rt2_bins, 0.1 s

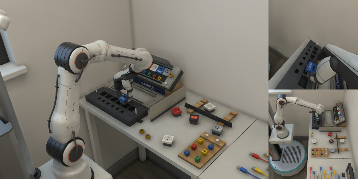R 533 183 91, -1 0 -100, 1 100 0, 22, tips 21 37 177, 21 97 178, 9 64 89, -15 61 79, -31 59 72. Base. Camera -303 -835 929, 57 64 -52, 71 -70 -8

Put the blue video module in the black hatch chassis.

0 128 128 128 128 128 128 242 128 128 128 128 128 128 128 128 128 128 128 128 128 128 128 128 128 128
